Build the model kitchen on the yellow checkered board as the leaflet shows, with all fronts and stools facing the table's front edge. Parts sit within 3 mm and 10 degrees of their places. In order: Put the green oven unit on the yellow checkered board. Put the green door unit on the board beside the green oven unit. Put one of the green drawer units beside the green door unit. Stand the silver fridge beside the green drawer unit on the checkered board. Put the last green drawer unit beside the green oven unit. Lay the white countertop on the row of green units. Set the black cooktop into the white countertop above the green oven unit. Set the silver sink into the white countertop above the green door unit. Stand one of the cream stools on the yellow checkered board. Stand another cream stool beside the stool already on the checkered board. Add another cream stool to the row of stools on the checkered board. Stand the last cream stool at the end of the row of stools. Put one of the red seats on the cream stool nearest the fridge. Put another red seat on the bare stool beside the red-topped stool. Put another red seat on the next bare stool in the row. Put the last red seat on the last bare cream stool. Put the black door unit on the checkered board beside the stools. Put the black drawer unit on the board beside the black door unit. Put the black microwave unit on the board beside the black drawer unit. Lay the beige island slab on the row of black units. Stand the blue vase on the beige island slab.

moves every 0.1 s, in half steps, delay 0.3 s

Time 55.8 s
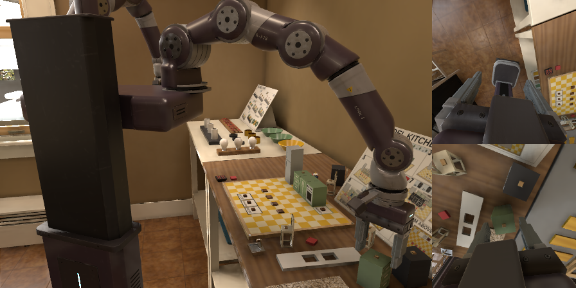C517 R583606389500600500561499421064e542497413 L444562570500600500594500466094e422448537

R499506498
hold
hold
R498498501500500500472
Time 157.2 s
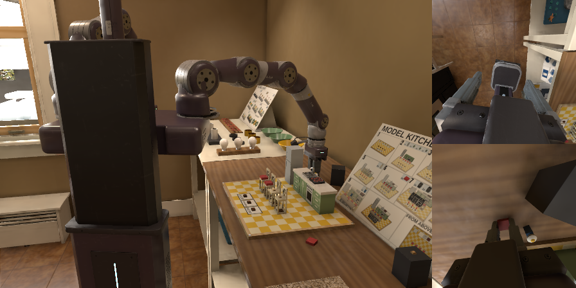C517 R597622543500600500519500402023e553517517 L421586582500600500600500491094e408471544

R492398490
R481398475
R465398459
R448404438
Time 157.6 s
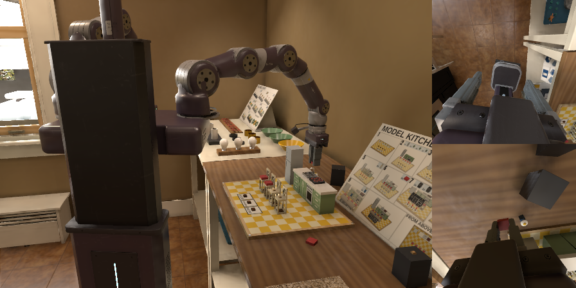C517 R597606543501600501519500402023e551502517 L421586582500600500600500491094e408471544

R433414420
R423442408499502503500
R422468405
R421486403
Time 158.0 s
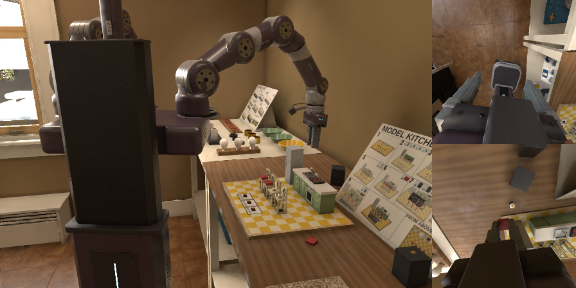C517 R591585535501600501519501402023e546480511 L421586582500600500600500491094e408471544

R422494405
R420498405
R420498405
R419498403498502501500
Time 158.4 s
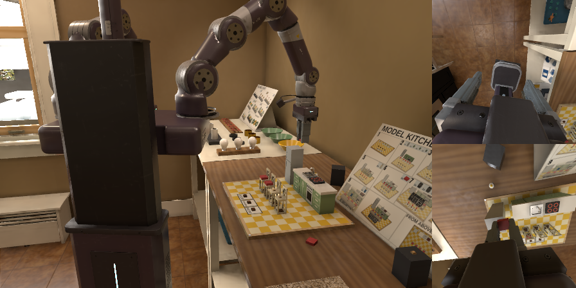C517 R575577517501600501518501402023e537463500 L420585582500600500600500491094e408471544

R420498405
R427504413
R438514426
R450538441
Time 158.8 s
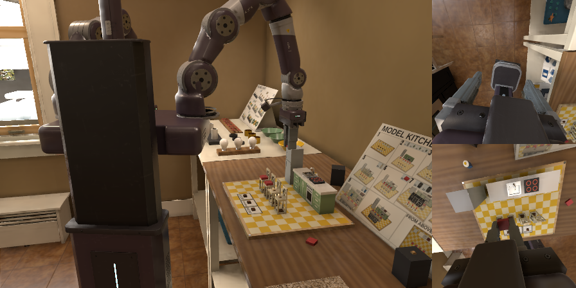C517 R559577497501600501518501402023e531456490 L421586582500600500600500491094e408471544

R463560456e536548477 Le501500502
R478578474e557568486
R487582488
R494574496
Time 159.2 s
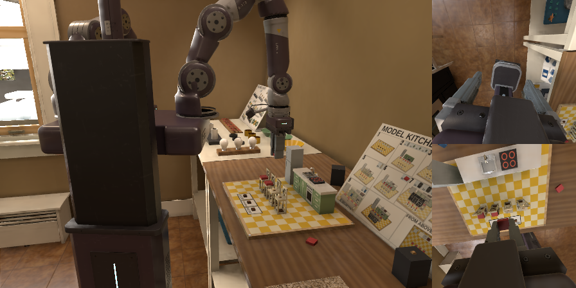C517 R546581482501600501517500402023e531456481 L420585582500600500600500491094e408471544

R497562499
R497542499
R496524499
R497510497
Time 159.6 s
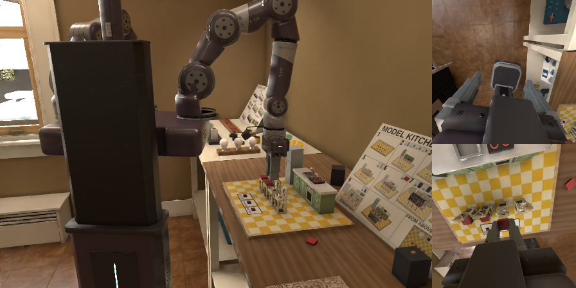C517 R543598479500600500517500401023e542471479 L421585582500600500600500491094e408471544

hold
hold
hold
hold
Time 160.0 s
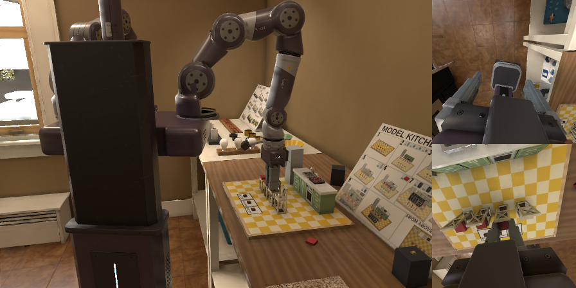C517 R543605479500600500517500401023e547478479 L420586582500600500600500491094e408471544

R502502499
R504506501
R503508501
R500508500
R497506499499502498500
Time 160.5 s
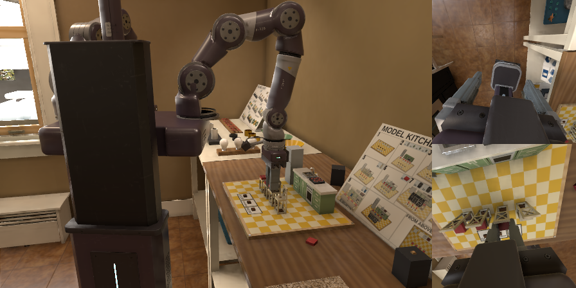C517 R543605479500600500517500402023e547478479 L420585582500600500600500491094e408471544

R497506499
hold
hold
hold
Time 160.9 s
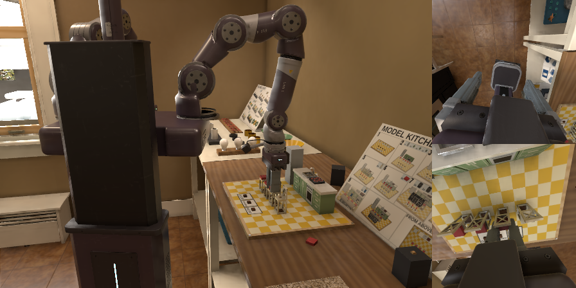C517 R544607479501600500516500401023e548480479 L421585582500600500600500491094e408471544

R497498499502500499513
hold
R499498498500500500500
hold
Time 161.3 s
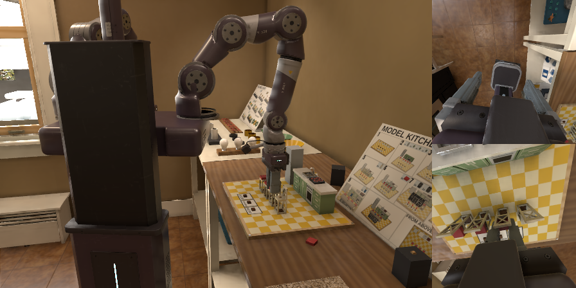C517 R544608479501600500516500401023e548481479 L421585582500600500600500491094e408471544

hold
hold
R497488497500500500504
R497474497
